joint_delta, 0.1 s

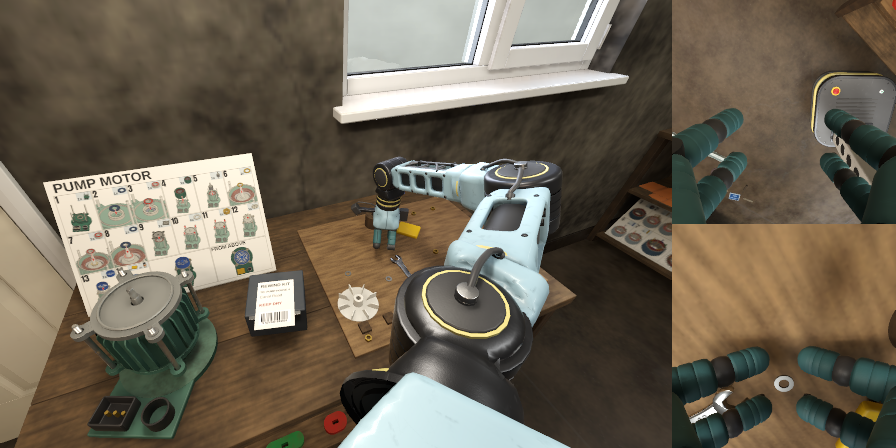R joints 88 105 -108 78 95 -71 42, 265 -670 22, 0 0 -100, 34 -94 0, 16, tips 18 -16 109, 19 16 109, -19 16 109, -19 -16 109. L joints 126 102 -99 128 -79 115 -60, 303 399 242, 0 0 -100, 0 -100 0, 56, tips 19 36 131, 19 -36 131, -19 -37 131, -19 36 131. Torso joints 620. Base. Head -62 38. Camera 92 -76 573, 37 -69 -62, -88 -48 0

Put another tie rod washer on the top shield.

R490485468487518541496499t500500500i500500500m500500500r500500500 L500500500500500500500499t500500500i500500500m500500500r500500500 B500500500
